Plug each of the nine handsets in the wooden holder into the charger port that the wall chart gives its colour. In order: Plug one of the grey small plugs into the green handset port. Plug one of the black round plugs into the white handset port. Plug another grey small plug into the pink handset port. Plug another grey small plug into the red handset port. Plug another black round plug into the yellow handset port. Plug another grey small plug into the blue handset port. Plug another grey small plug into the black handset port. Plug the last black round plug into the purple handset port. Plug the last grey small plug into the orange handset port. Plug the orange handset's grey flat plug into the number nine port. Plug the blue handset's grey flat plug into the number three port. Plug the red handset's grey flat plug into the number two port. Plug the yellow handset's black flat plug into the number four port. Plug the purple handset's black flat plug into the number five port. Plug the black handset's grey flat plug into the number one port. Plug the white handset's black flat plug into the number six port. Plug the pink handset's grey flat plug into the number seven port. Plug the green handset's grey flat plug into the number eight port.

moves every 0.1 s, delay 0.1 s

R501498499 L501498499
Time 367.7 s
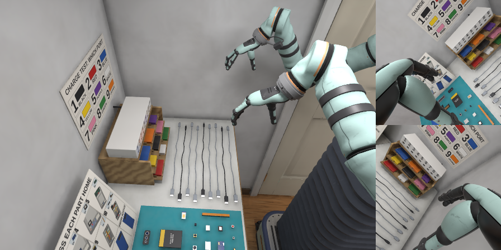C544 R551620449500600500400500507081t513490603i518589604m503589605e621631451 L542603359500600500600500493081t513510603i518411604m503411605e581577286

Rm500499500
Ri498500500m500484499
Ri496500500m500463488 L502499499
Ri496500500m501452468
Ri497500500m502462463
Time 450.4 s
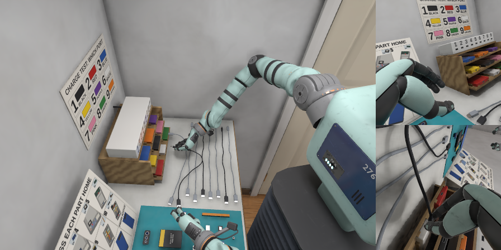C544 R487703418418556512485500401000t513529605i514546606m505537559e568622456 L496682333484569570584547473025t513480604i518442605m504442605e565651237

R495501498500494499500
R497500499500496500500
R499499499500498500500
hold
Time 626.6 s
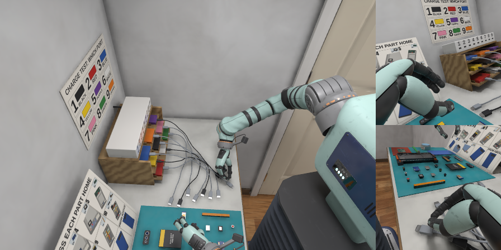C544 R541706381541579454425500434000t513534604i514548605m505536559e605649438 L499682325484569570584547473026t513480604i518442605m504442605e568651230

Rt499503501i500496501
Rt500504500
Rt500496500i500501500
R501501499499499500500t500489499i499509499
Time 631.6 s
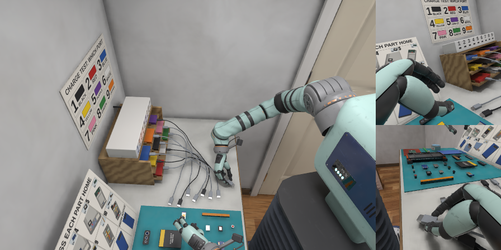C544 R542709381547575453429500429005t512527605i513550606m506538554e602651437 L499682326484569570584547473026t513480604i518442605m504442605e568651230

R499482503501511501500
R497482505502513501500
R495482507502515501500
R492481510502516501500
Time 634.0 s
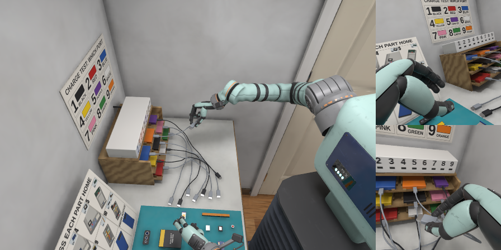C544 R504665422461583460428500570004t513527604i513550606m506538554e608646440 L499682326484569570584547473026t513480604i518442605m504442605e568651230

R484496519500519501500
R483497520500518501500
R483497520500518501500
R483497519500519501500
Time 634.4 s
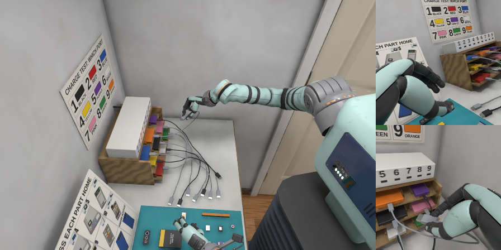C544 R496664432450582471451500587004t513527604i513550606m506538554e599651437 L499682325484569570584547473026t513480604i518442605m504442605e568651230

R482497519500519501500
R481498518500518501500
R480499517501518501500
R479499514501517500500t502509498m500500499
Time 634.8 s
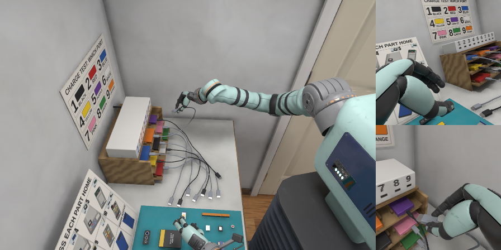C544 R487664442442580486477500597004t513527604i513550606m506538554e586656432 L499682325484569570584547473026t513480604i518442605m504442605e568651230

R478499512500515500500
R479501509500512501500
R481504507500509501500e477497493
R482506505500506501500
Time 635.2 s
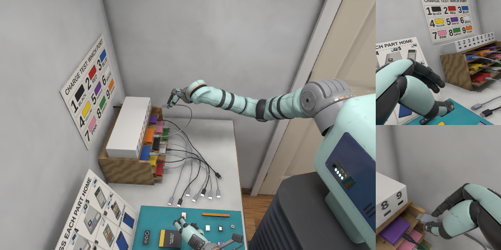C544 R478664448440580498498500600004t513527605i513550606m506538553e574656427 L499682325484569570584547473026t513480604i518442605m504442605e568651230

R483507504501505501500
R486506503501504500500
R489504502500503500500
R494503501500502501500t501508498i501493498
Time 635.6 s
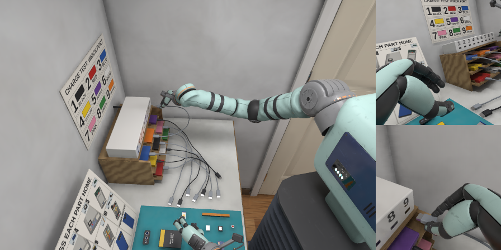C544 R470668450439579503505500600004t514527605i513550606m506538553e567655425 L499682326484569570584547473026t513480604i518442605m504442605e568651230

R497501501t501505499i501495499m500500501
Rt500505499m500499503
hold
Rm500499503
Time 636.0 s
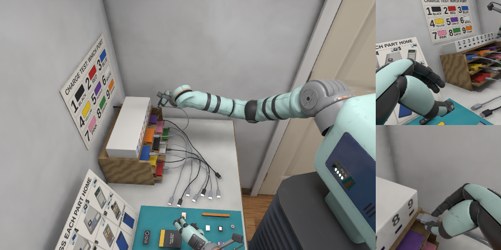C544 R469669451439579504506500600004t514527605i513551606m506537554e566655425 L499682326484569570584547473026t513480604i518442605m504442605e568651230

hold
hold
hold
R500499499501500502500
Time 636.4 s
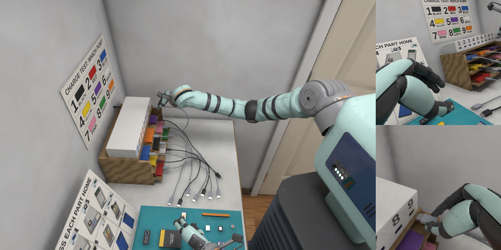C544 R469669451439579504506500600004t513527605i513550606m506537556e566655425 L499682325484569570584547473026t513480604i518442605m504442605e568651230

R499499499502501504500
R498498498503501505500
R498498498504500506500
R499499499503500505500
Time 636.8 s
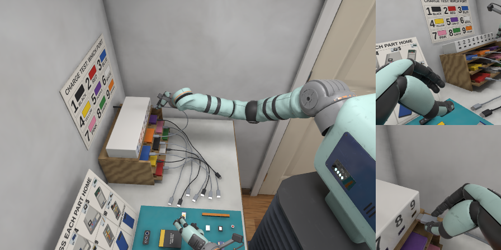C544 R467669451433574508507496600004t513527605i513550606m506537556e567655425 L499682325484569570584547473026t513480604i518442605m504442605e568651230

R499499499502500504500
R500498499502500503500
hold
hold
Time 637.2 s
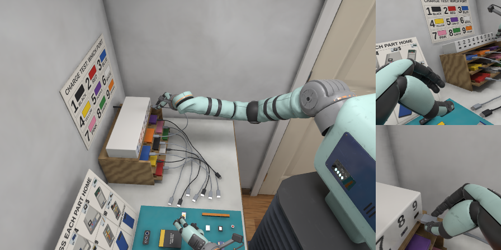C544 R467669451431571510508494600004t513527605i513550606m506537556e568656425 L499682326484569570584547473026t513480604i518442605m504442605e568651230

hold
R500497500
R500497501
R499497500
R499497499
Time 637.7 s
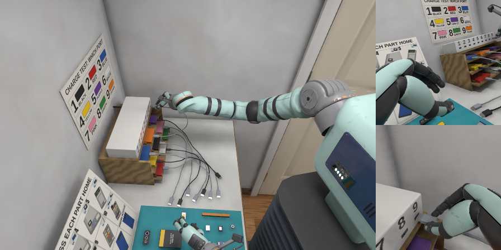C544 R466669451430571510508494600004t513527605i513550606m506537556e568655425 L499682326484569570584547473026t513480604i518442605m504442605e568651230

R499498499
R499498500
R499498500
R498498499
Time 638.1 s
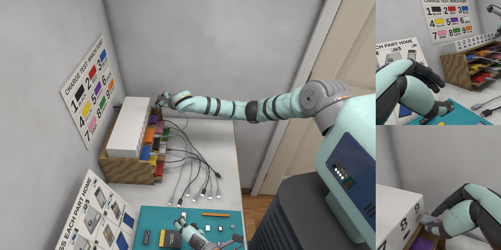C544 R465669451430571510508494600004t513527605i513550606m506537556e567655425 L499682325484569570584547473026t513480604i518442605m504442605e568651230

hold
Rt502506498i501493497
Rt502507498
Rt502508498i501492497m500501499
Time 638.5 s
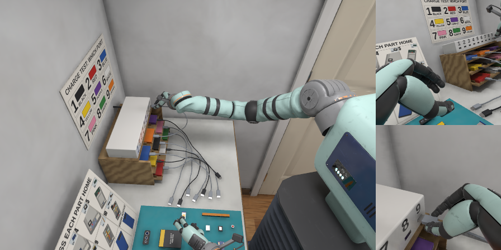C544 R465669451431571510508494600004t513527605i513550605m506537556e566655425 L499682325484569570584547473026t513480604i518442605m504442605e568651230

Rt502509497m500501498
Ri501491497m500500498
Rt503512496i502488496m500500498
Rt503521492i504479491
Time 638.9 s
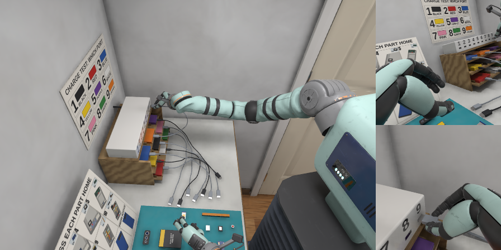C544 R465669451431571510508494600004t513527604i513550605m506537555e566655425 L499682325484569570584547473026t513480604i518442605m504442605e568651230

R500499499t505531486i507470484
Rt504531485
Rt505531485i506471484
Rm500500499
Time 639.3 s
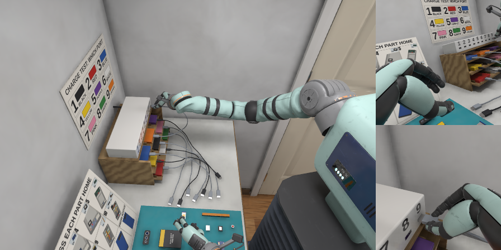C544 R465669451431571510508494600002t513528604i513549605m506537554e566655425 L499682325484569570584547473026t513480604i518442605m504442605e568651230

hold
hold
R500498498499501500500
R499498498498503500500
R497498498497504501500
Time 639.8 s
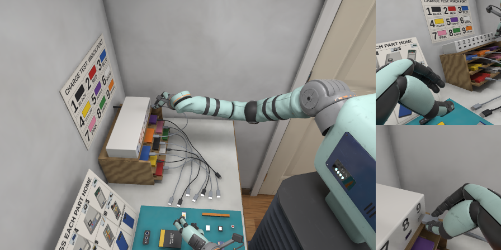C544 R465669451431572510510495599002t513529604i513549605m506537553e566655424 L499682326484569570584547473026t513480604i518442605m504442605e568651230

R498498498497504501500
R498499498497504500500
R497499498497504500500
R498499498498504500500
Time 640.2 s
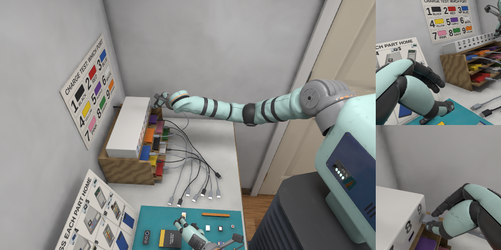C544 R464669451431572511516500599002t512529604i513549605m506537553e563656421 L499682325484569570584547473026t513480604i518442605m504442605e568651230

R497499499
R497499499
hold
R497499499
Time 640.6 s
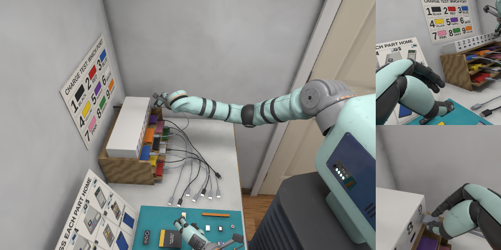C544 R464669451431572512518500598002t512529604i513549605m506537553e562656420 L499682325484569570584547473026t513480604i518442605m504442605e568651230

hold
R497499499
hold
R496499499
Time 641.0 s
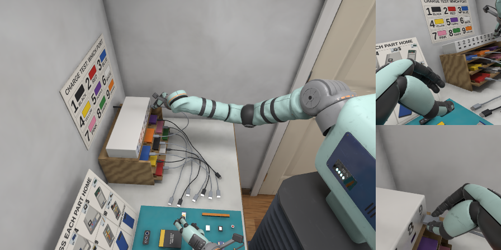C544 R464668451431572512518500598002t511529604i513549605m506537553e561656420 L499682325484569570584547473026t513480604i518442605m504442605e568651230

hold
Rt508530485
hold
hold
hold
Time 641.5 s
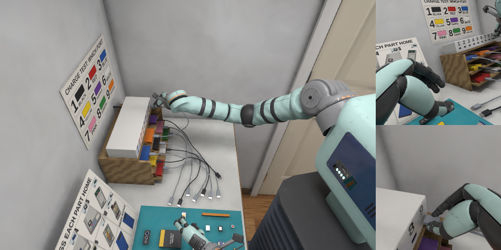C544 R463668451431572512518501598002t511529604i513550605m506537553e561656420 L499682325484569570584547473026t513480604i518442605m504442605e568651230

R496500499
R495500499
R495500499
hold
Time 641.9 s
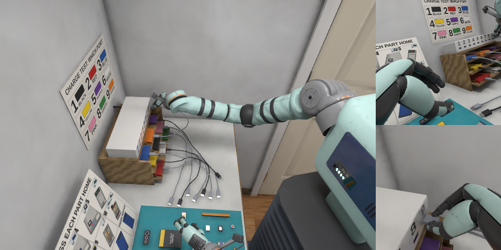C544 R463669451431572512518501598002t511529604i513550605m506537553e561656420 L499682325484569570584547473026t513480604i518442605m504442605e568651230

R496499499t509529485
hold
R495499499
hold
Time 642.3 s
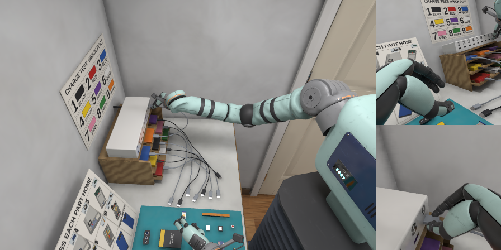C544 R462669451431572512518500598002t511529604i513550605m506537553e560655420 L499682325484569570584547473026t513480604i518442605m504442605e568651230

R495499499
hold
R495499499
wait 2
R497499499500498501500t510526488i506473486
R499499499500497501500t509521491i504478490
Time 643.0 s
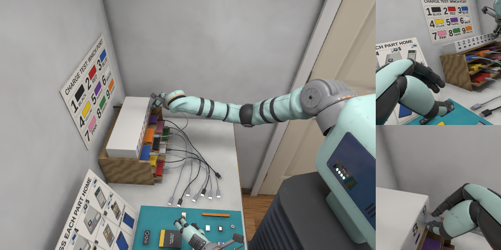C544 R462669451431572511517501599002t512529604i513550605m506537553e560655420 L499682325484569570584547473026t513480604i518442605m504442605e568651230

R501499499500496500500t508517494i503482493
R502499499499497500500t507514495i502485494
R502498499499498501500t506511496i502487495
R503498499t504510497i502488496
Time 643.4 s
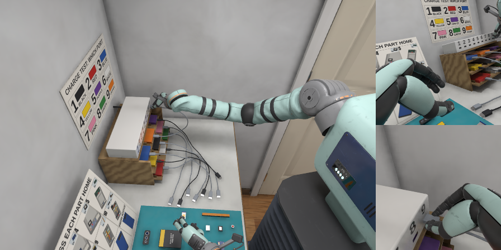C544 R463669451430571508513501599003t514529604i513551606m506537553e563655421 L499682326484569570584547473026t513480604i518442605m504442605e568651230

R504498499t503509498i502489497
Rt502508498i501490497
hold
Rt501508498i501491497
Rt501507498
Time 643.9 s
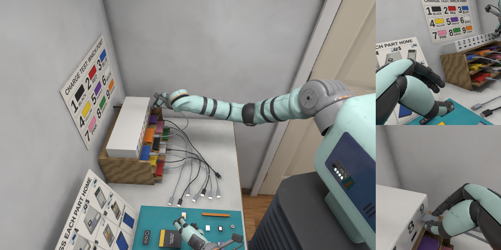C544 R463669451430571508512501599004t515527605i513550606m506537553e564656422 L499682325484569570584547473026t513480604i518442605m504442605e568651230

hold
Rt501506498i501494498
Rt500502499i500498499
Rt500499500i500501500
Rt500499500i500501500
Rt500498500i500502500
R502498499t500498500i500502500
Rt500495500i500506500m500500501
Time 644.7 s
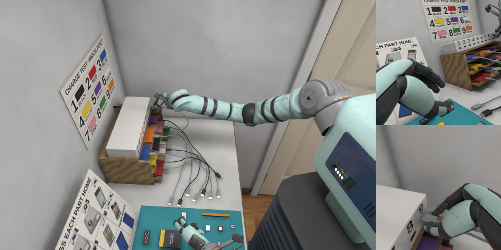C544 R464669451430571508512501599008t515525605i513553606m506537553e564656422 L499682325484569570584547473026t513480604i518442605m504442605e568651230

Rt499496500i500504500m500498503
Rm500498506
Rt499500500m499500507
Rt499500500m499500505
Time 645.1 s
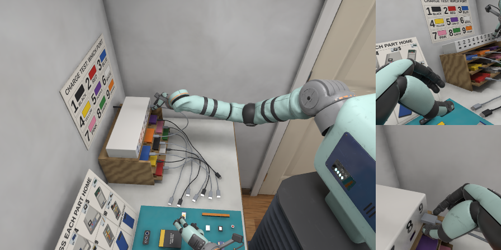C544 R464669451430571508512501599012t514521605i513557606m506536558e564656422 L499682325484569570584547473026t513480604i518442605m504442605e568651230

Rm499501503
Rt499500500m500500502
hold
Rm500500502
R502497499
R503495499
R505494499
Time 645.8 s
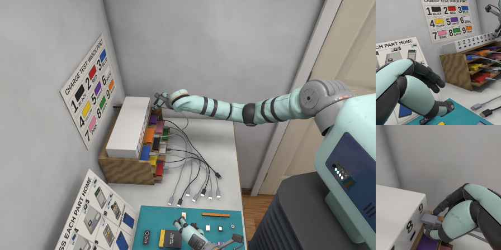C544 R464669451430571508512501599012t513522605i513557606m505536562e564656422 L499682326484569570584547473026t513480604i518442605m504442605e568651230

R508490499
R511486499
R515484499501499500500
R519482497501497500500
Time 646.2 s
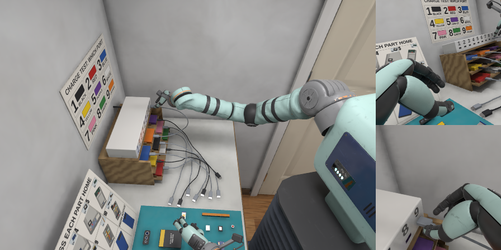C544 R467665451430571508512501599012t513522605i513557606m505536563e567657422 L499682326484569570584547473026t513480604i518442605m504442605e568651230

R523479491500493500500e519502509
R527480484499489500500e525502511
R529484478499487501500e529504509
R530490473499485501500e533504508
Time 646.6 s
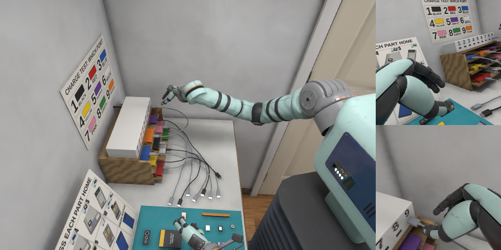C544 R478657445429571499500501600012t513522605i513557606m505536563e578659426 L499682326484569570584547473026t513480604i518442605m504442605e568651230

R529497471500483501500
R528502471500481501500
R528507469499481501500
R527510468498481501500
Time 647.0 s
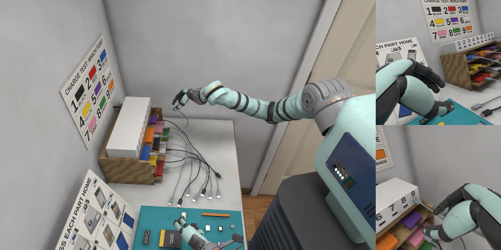C544 R490657432431570481474501597012t513522605i513557606m505536563e595659429 L499682325484569570584547473026t513480604i518442605m504442605e568651230

R526512467498481501500e539493507
R526514467499481501500
R525515467499480501500
R524516467499480501500
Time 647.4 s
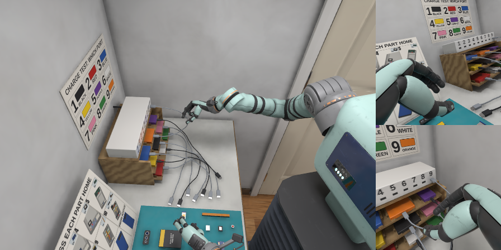C544 R501663418438568462449502586012t513522605i513557606m505536563e611656430 L499682326484569570584547473026t513480604i518442605m504442605e568651230

R522517468499481501500
R520517468499481501500
R519518469499481501500
R518519469498483501500
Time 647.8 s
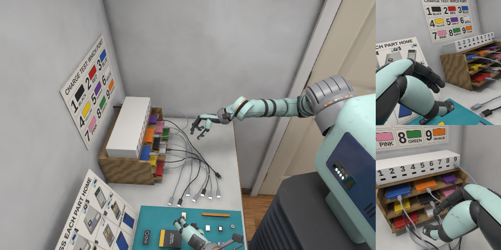C544 R510670403450567445427501568012t513522605i513557606m505536563e621652432 L499682325484569570584547473026t513480604i518442605m504442605e568651230

R518521468498484501500
R518523468499484501500
R516525468499484501500
R514527468499485501500
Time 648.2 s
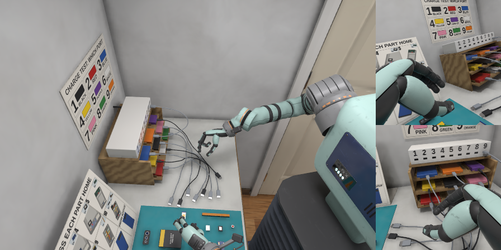C544 R518681389464566434413501549012t513522605i513557606m505536563e623650432 L499682325484569570584547473026t513480604i518442605m504442605e568651230

R512530470500485500500
R511531472500484500500
R508531477499485501500
R505530482499487501500
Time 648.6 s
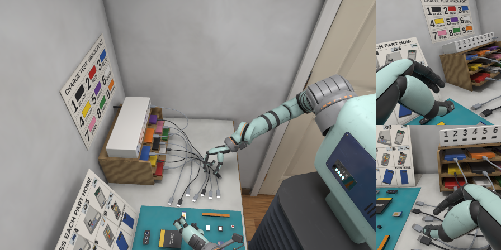C544 R522694376479565427404500528012t513522605i513557606m505536563e616649435 L499682325484569570584547473026t513480604i518442605m504442605e568651230

R503527487500491500500
R502524491500495500500
R501520494
R501516495
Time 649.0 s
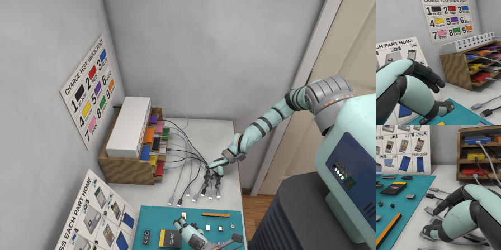C544 R523706371486564425401499517012t513522605i513557606m505536563e609651436 L499682326484569570584547473026t513480604i518442605m504442605e568651230

R501510497
R501506498
hold
hold
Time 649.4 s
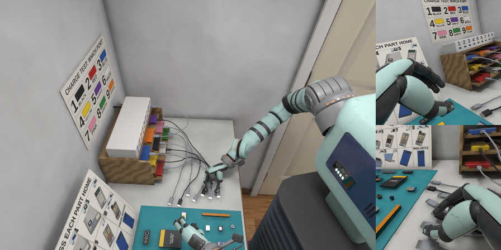C544 R523711370487564424401499517012t513522605i513557606m505536563e608653435 L499682325484569570584547473026t513480604i518442605m504442605e568651230

hold
R501500500t500502500i500498500
R501501501
R501502501
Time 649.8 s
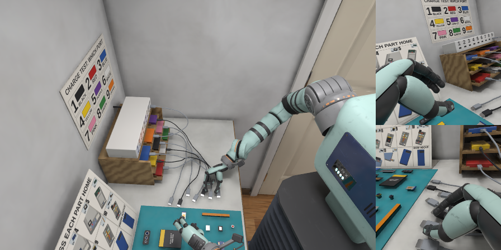C544 R523711370487564425401499517011t513523605i513556606m505536563e608653435 L499682325484569570584547473026t513480604i518442605m504442605e568651230

R501503501500500499500
R501503501
R501503500
R501503500
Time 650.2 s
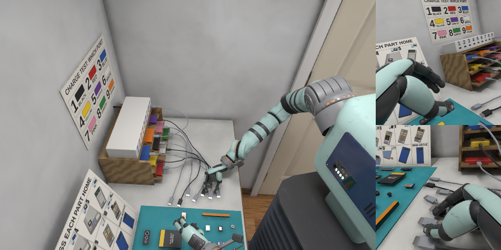C544 R523713371487564424401500517010t513524605i513556606m505536563e607653435 L499682325484569570584547473026t513480604i518442605m504442605e568651230

R501502500
R501502499
R501502499
R501502500
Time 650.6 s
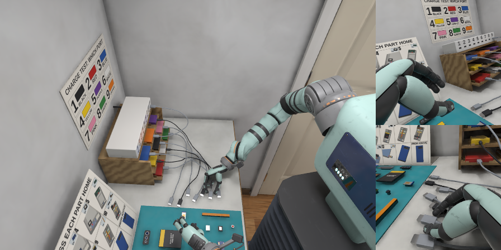C544 R523715371487564424401500517009t514524605i513555606m505536563e606653435 L499682325484569570584547473026t513480604i518442605m504442605e568651230

R501502500i499500499
R501498499
Rt498500499
Rt498500500
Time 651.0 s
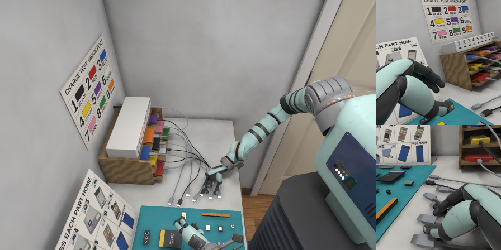C544 R523715371487564425401500517009t514524605i513554605m505536563e606653435 L499682325484569570584547473026t513480604i518442605m504442605e568651230

hold
Ri500501501
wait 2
Rt499505500i500496500
R501499500i500494500
Rt499506500
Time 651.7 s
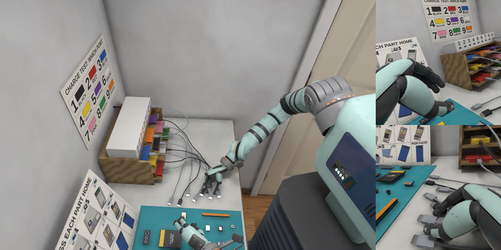C544 R523714371487564425401500517007t513525605i513554606m505536563e606653435 L499682325484569570584547473026t513480604i518442605m504442605e568651230

Rt500506500i501493500
R501500499t500505498i501495498m500500499
Rt500509497i501491497m500500498
Rt500509496i501491496m500500497
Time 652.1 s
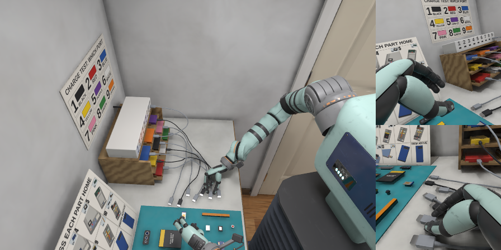C544 R523714371487564424401500517004t514527605i513551606m505536562e606653435 L499682325484569570584547473026t513480604i518442605m504442605e568651230

Rt499511497i501490497
Rt500510497m500500497
R501499500
hold
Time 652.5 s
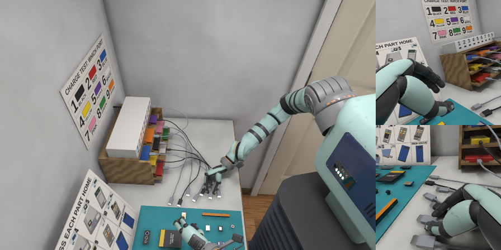C544 R523714371487564424401500517003t513528605i513551606m505536559e606653435 L499682325484569570584547473026t513480604i518442605m504442605e568651230

Rm500500497
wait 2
R501497500m500500498
R501493500
R501487499t500508498i501493498m500500498
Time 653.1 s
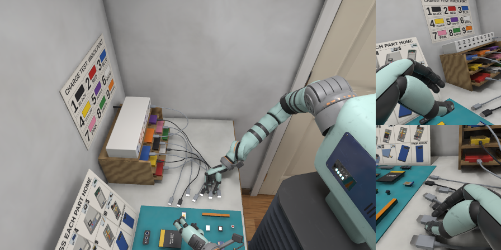C544 R523714371487564425401500517003t513528605i513551606m505537555e607653435 L499682325484569570584547473026t513480604i518442605m504442605e568651230

R501482499501501500500t500506499i501494499m500501499
R501478500501506500500i501494498m500500501
R500474502501510500500
R499469505502513500500m500500502
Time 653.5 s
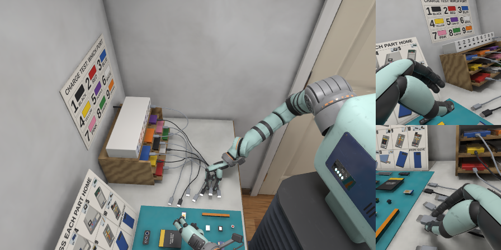C544 R523705372482566427403500525004t513527605i513551606m505537555e615655431 L499682326484569570584547473026t513480604i518442605m504442605e568651230

R498468507503515500500t501508498i501493498
R496470508502516500500t501509497i501492498
R494472508501516500500t501510497m500500499
R492473508501516500500i502490497
